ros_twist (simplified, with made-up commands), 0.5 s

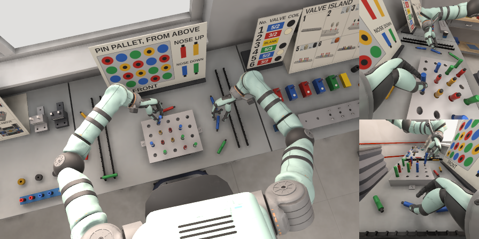R 381 -210 38, -66 25 -70, 35 94 0, 13, tips 13 21 105, 13 58 105, 5 37 62. L 429 37 85, -69 -21 -69, -49 84 23, 2, tips 13 -30 105, 13 -51 106, 6 -37 56. Base. Camera 145 22 1088, 25 -6 -97, -24 -97 0

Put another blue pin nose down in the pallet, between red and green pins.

right_twist: {linear: {x: 0.000, y: 0.000, z: 0.000}, angular: {x: 0.00, y: 0.00, z: 0.00}}
right_gripper: {position: 0.013}
right_thumb: {thumb_x: 0.000, thumb_y: 0.000, thumb_z: 0.000}
right_index: {index_x: 0.000, index_y: 0.000, index_z: 0.000}
right_middle: {middle_x: 0.000, middle_y: 0.000, middle_z: 0.000}
left_twist: {linear: {x: -0.001, y: 0.003, z: 0.001}, angular: {x: 0.00, y: 0.00, z: 0.00}}
left_gripper: {position: 0.000}
left_thumb: {thumb_x: 0.000, thumb_y: 0.000, thumb_z: 0.000}
left_index: {index_x: 0.000, index_y: 0.000, index_z: 0.000}
left_middle: {middle_x: 0.000, middle_y: 0.000, middle_z: 0.000}
cmd_vel: {linear: {x: 0.000, y: 0.000}, angular: {z: 0.000}}
